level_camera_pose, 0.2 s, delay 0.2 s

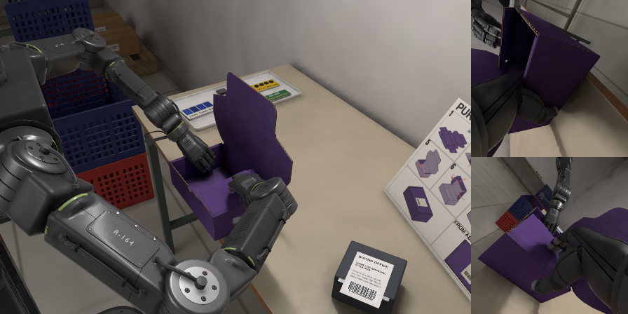R -7 711 761, -5 93 37, -47 -35 81, 62, tips 13 3 104, 17 77 105, 3 78 105, -11 77 102, -23 77 91. L -116 781 986, 36 89 29, -55 -4 84, 5, tips 11 -31 103, 17 -49 104, 4 -50 104, -10 -50 102, -23 -50 92. Base. Camera 802, -2 60 80, 100 3 0
R498678440495593537453465581062t500500500i500500500m500500500r500500500l500500500 L471695497536589529445496584005t500500500i500500500m500500500r500500500l500500500 B500500500

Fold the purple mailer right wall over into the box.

R498678441495593537453466581061i501500500m500498500l500502500 L471696497538588529445496584001t500487496i501504499m500503499r500502499
